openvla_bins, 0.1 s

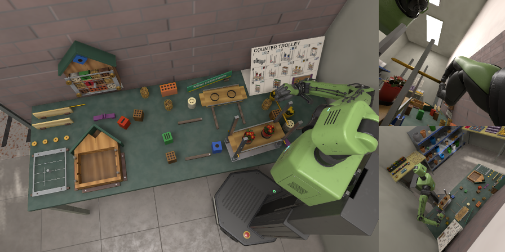R 419 -125 1269, -84 51 17, -37 -32 -87, 0, tips 18 38 105, 19 53 107, 7 44 65, -9 36 62. Base. Camera 1381, -1 -38 -92

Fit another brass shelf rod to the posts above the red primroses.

128 128 128 132 129 126 0 128 128 128 128 128 128 128 128 128 128 128 128 128 128 128
